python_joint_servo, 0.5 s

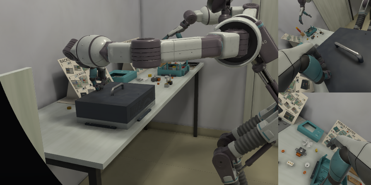R joints 61 105 -23 127 82 -56 38, 580 -463 1015, 0 0 -100, 100 0 0, 119, tips 21 -28 143, 30 144 145, 6 145 145. L joints 125 56 -94 76 131 -85 -87, 760 354 918, -1 -5 -100, 25 97 -5, 5, tips 31 -42 152, 25 -78 154, 9 -56 79. Torso joints 339. Base. Camera -32 1628 1325, 38 -88 -29, -92 -39 -4
right.servo_j([1.066, 1.829, -0.400, 2.221, 1.429, -0.969, 0.662])
right.gripper.move(0.119)
right.move_thumb(0.021, -0.028, 0.143)
right.move_index(0.030, 0.144, 0.145)
right.move_middle(0.006, 0.145, 0.145)
left.servo_j([2.178, 0.977, -1.633, 1.328, 2.290, -1.479, -1.525])
left.gripper.move(0.005)
left.move_thumb(0.031, -0.042, 0.152)
left.move_index(0.025, -0.078, 0.154)
left.move_middle(0.009, -0.056, 0.079)
torso.move(0.339)
base.move(0.000, 0.000, 0.000)

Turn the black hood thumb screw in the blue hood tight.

right.servo_j([1.065, 1.828, -0.400, 2.220, 1.429, -0.970, 0.662])
right.move_thumb(0.022, -0.028, 0.143)
right.move_middle(0.006, 0.144, 0.146)
left.servo_j([2.177, 1.020, -1.624, 1.384, 2.264, -1.363, -1.375])
left.gripper.move(0.011)
left.move_thumb(0.029, -0.037, 0.152)
left.move_index(0.024, -0.083, 0.154)
